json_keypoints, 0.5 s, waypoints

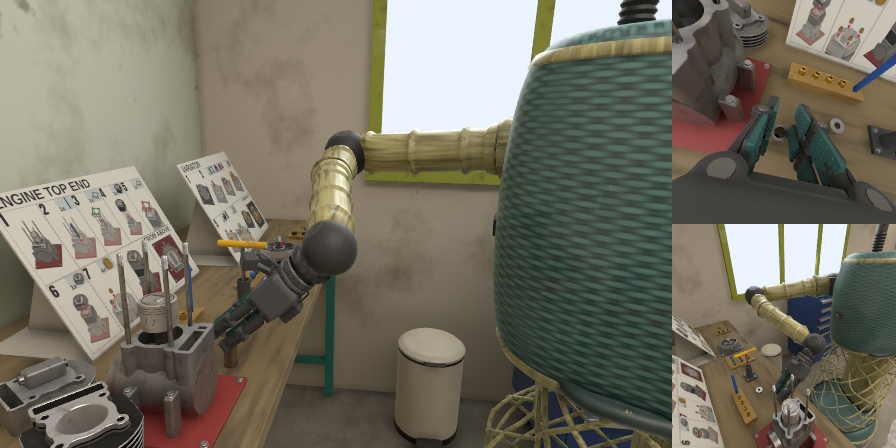R 593 212 65, 71 22 -67, 30 -95 0, 23. Base. Camera 164 753 422, 39 -89 -24, -92 -40 2
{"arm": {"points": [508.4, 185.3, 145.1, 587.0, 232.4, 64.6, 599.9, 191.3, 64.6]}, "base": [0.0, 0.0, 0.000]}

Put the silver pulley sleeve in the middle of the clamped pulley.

{"arm": {"points": [508.5, 185.0, 200.7, 588.2, 227.7, 120.1, 598.2, 196.0, 120.1]}}
